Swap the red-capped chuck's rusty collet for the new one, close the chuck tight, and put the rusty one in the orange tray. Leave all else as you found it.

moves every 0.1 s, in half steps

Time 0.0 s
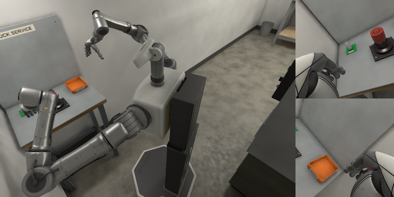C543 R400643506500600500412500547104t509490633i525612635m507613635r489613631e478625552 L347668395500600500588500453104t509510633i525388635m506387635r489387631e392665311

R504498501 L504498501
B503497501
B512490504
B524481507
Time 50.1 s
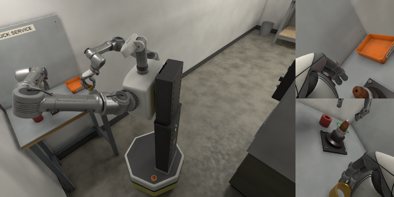C543 R382699493499600500400499492031t515527634i526572635m507576635r489569631e430656578 L322679461500600500535500406067t512491634i525408635m507407636r489408632e379612364

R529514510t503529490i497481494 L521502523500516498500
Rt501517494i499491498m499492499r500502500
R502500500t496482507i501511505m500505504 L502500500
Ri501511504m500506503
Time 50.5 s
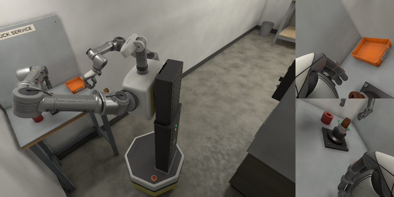C543 R384700494500600500400500492006t518543631i524564634m506566634r489571631e432657580 L323679462501600500530500405067t512491634i525408635m507407636r489408632e377613366

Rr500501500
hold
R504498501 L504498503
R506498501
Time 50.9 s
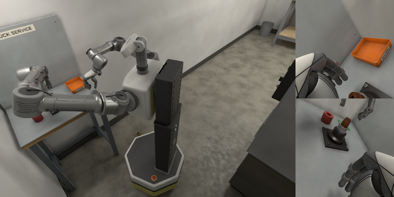C543 R384700494500600500400500492024t515531635i525571635m506570635r489571631e432657580 L323679463501600500530500405067t512491634i525408635m507407636r489408632e377613366

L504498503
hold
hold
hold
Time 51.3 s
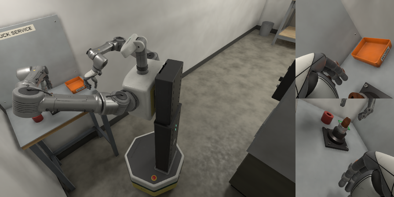C543 R384700494500600500400500492024t515531635i525571635m506570635r489571631e432657580 L323679463501600500530500405067t512491634i525408635m507407636r489408632e377613366

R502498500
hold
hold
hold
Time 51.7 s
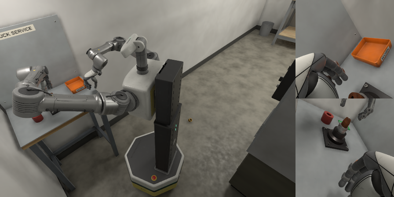C543 R384700494500600500400500492024t515531635i525571635m506570635r489571631e432657580 L323679463501600500530500405067t512491634i525408635m507407636r489408632e377613366

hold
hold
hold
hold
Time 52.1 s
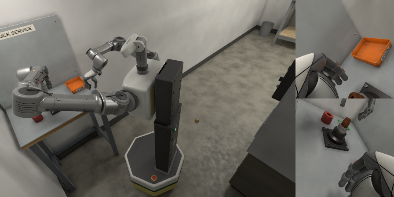C543 R384700494500600500400500492024t515531635i525571635m506570635r489571631e432657580 L323679463501600500530500405067t512491634i525408635m507407636r489408632e377613366

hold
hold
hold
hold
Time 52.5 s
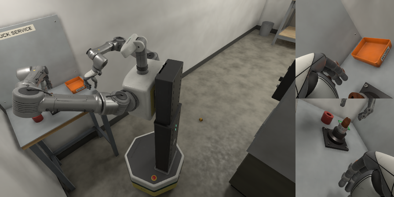C543 R384700494500600500400500492024t515531635i525571635m506570635r489571631e432657580 L323679463501600500530500405067t512491634i525408635m507407636r489408632e377613366

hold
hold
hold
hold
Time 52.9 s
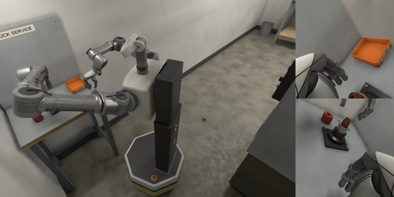C543 R384700494500600500400500492024t515531635i525571635m506570635r489571631e432657580 L323679463501600500530500405067t512491634i525408635m507407636r489408632e377613366

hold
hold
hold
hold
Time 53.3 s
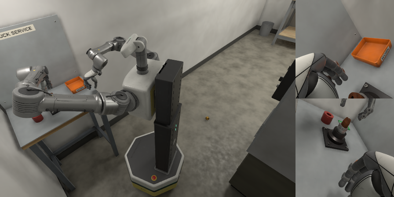C543 R384700494500600500400500492024t515531635i525571635m506570635r489571631e432657580 L323679463501600500530500405067t512491634i525408635m507407636r489408632e377613366

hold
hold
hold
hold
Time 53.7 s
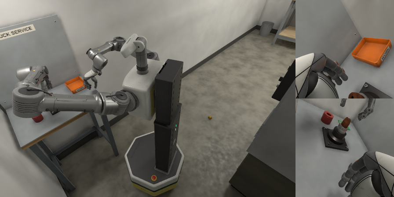C543 R384700494500600500400500492024t515531635i525571635m506570635r489571631e432657580 L323679463501600500530500405067t512491634i525408635m507407636r489408632e377613366

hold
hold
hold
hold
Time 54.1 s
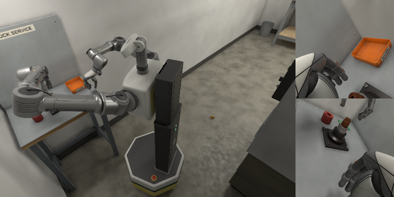C543 R384700494500600500400500492024t515531635i525571635m506570635r489571631e432657580 L323679463501600500530500405067t512491634i525408635m507407636r489408632e377613366

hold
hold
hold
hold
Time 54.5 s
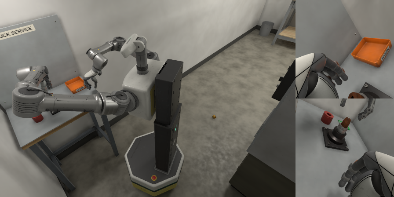C543 R384700494500600500400500492024t515531635i525571635m506570635r489571631e432657580 L323679463501600500530500405067t512491634i525408635m507407636r489408632e377613366

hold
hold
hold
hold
